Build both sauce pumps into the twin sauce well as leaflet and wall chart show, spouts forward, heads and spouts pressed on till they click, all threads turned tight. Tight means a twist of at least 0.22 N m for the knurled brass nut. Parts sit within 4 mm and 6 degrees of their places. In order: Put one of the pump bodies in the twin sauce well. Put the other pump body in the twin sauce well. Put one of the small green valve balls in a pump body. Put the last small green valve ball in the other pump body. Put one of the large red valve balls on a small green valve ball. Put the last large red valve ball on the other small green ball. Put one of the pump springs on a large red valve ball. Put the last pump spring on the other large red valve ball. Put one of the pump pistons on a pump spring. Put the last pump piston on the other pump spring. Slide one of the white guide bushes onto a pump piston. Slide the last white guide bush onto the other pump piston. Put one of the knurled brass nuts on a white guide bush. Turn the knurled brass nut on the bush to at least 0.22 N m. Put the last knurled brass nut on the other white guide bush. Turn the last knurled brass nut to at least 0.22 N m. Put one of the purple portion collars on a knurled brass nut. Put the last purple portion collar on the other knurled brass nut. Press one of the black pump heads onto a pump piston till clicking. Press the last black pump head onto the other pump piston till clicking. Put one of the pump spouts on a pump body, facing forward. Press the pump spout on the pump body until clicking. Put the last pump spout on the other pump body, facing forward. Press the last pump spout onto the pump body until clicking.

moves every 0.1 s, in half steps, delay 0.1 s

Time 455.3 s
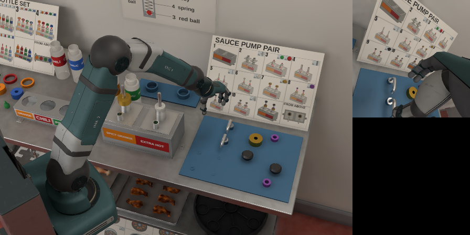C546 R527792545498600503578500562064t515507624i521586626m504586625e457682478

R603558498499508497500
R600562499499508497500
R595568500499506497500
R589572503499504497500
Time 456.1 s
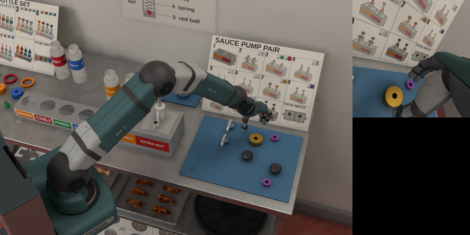C546 R563817545499600500584501554064t515507624i521586626m504586625e483710488

R506530501
hold
R500502500
R500500500500500500500
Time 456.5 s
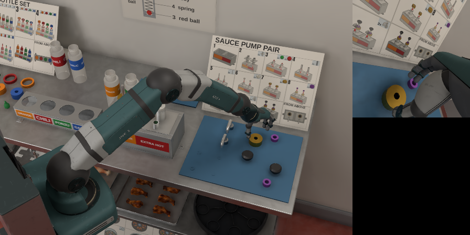C546 R565824545500600500584500554064t515507624i521586626m504586625e485716489

hold
hold
R500524500
R500544500
R500550500
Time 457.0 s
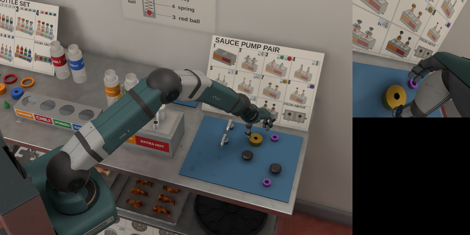C546 R565825545500600500584500554064t515507624i521586626m504586625e486717489

R500536500t500505500i500496500m500495500
R500524500
R500516500m500495500
Rt500504500i500496500m500495500
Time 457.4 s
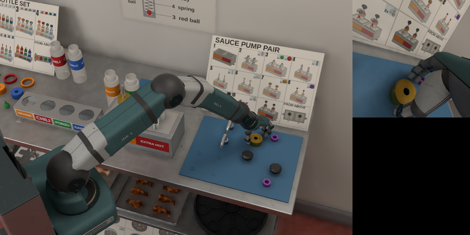C546 R565833545500600500584500554058t515510625i521584626m504583625e488723490

Rt500504500i500496500m500495500
R498500499t500504500i500496500m500495500
Rt500504500i500495500m500495500
Rt500499500i500495500m500495500
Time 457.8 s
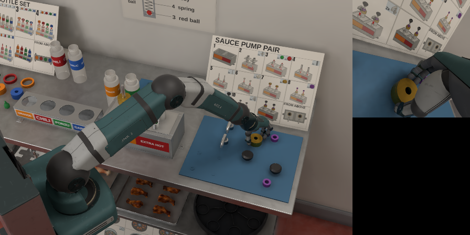C546 R565834545500600500584500554050t515514625i521579626m504577625e488723490

Rt500498500i500494500m500495500
Ri500494500m500499500
Rt500505499i500497499m500499499
Rt501514499i500495499m500498499
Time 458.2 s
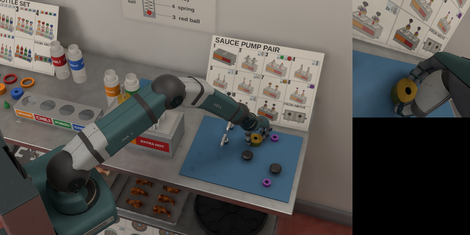C546 R565834545500600500584500554046t515513625i521574626m504573625e488723490

Rt501521497i499491498m500495499
R500498500t501518497m500495499
R500488500t501515498i499489498m500494499
R497474501t501513498i500491498
R487452502500498500500t501511499m500495499
